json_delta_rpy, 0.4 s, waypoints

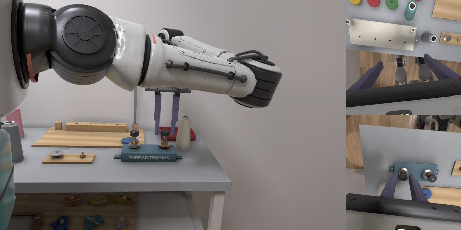R 335 -486 88, 0 0 -100, 33 94 0, 35. L 369 53 208, 0 0 -100, 0 -100 0, 128. Base. Camera -343 -218 316, 89 -38 -24, -38 -92 6

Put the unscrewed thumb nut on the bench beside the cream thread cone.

{"right": {"position": {"x": -0.1, "y": 0.0, "z": 0.3}, "rotation": {"roll": -0.3, "pitch": 0.0, "yaw": -48.6}, "grip": 0.10}, "left": {"position": {"x": 0.0, "y": -0.1, "z": 0.1}}}
